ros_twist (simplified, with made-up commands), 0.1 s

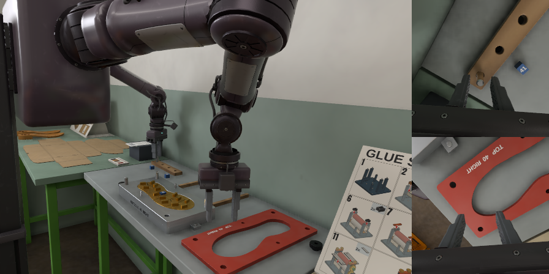R 309 -302 94, 0 0 -100, 86 -51 0, 48. L 540 425 47, 0 -1 -100, -87 -49 0, 32. Base. Camera -118 -775 399, 61 77 -19, 79 -61 3

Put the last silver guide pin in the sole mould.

right_twist: {linear: {x: -0.003, y: 0.003, z: 0.002}, angular: {x: 0.00, y: 0.00, z: 0.00}}
right_gripper: {position: 0.048}
left_twist: {linear: {x: -0.001, y: 0.002, z: -0.025}, angular: {x: 0.00, y: 0.03, z: 0.01}}
left_gripper: {position: 0.000}
cmd_vel: {linear: {x: 0.000, y: 0.000}, angular: {z: 0.00}}
